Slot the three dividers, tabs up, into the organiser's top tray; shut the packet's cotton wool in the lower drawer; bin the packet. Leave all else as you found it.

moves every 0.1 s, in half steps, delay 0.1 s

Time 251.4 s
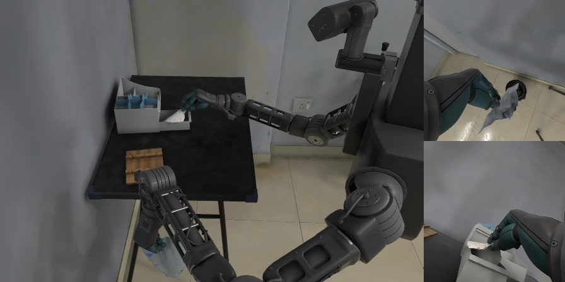C538 R474720588414551493448415505000t510539626i523547625m506554627r490543556e606720552 L463722421525590535553457573000t516456625i522446627m504456623r488453622e519684352

hold
hold
R498506502503500490500
R495512505505498479500
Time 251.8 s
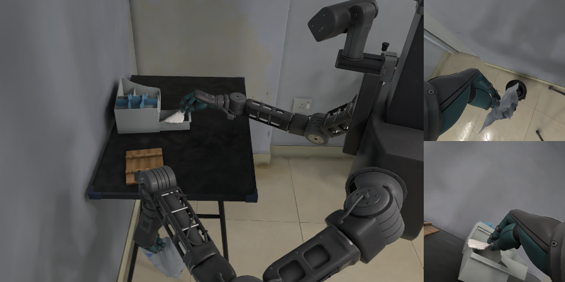C538 R474721588416553493447416505000t510539626i523547625m506554627r490543556e606720553 L463722421525590535553457573000t516456625i522446627m504456623r488453622e519684352

R491514509508496471500
R492516511508496469500
R491518509507496467500
R491520505507496467500 L500500500498500500500
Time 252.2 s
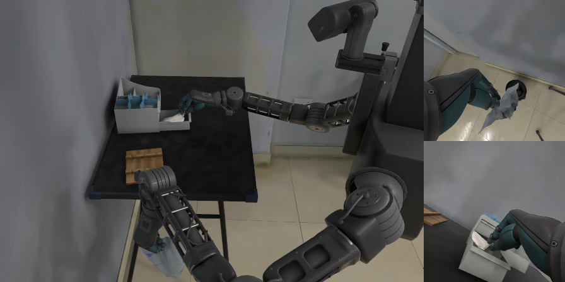C538 R472724589427568493432427500000t510539626i523547625m506554627r490543556e606711562 L463722422525590535553457573000t516456625i522446627m504456623r488453622e519684352

R491518505507496467500
R491518505505498467500 L500500500
R490518503505498465500
R490520501505496467500
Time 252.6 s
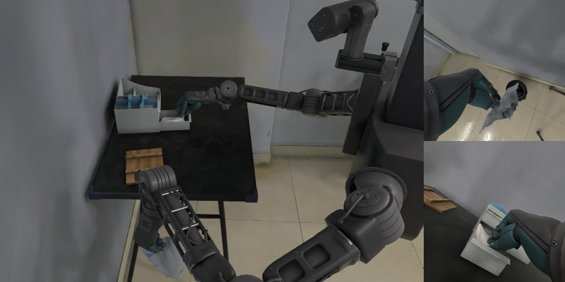C538 R471729590445583495417445496000t510539626i523547625m506554627r490543556e602701568 L463722422525591534553458574000t516456625i522446627m504456623r488453622e519684352

R490518503506496471500
R494514501505498477500
R498508500502500486500
hold
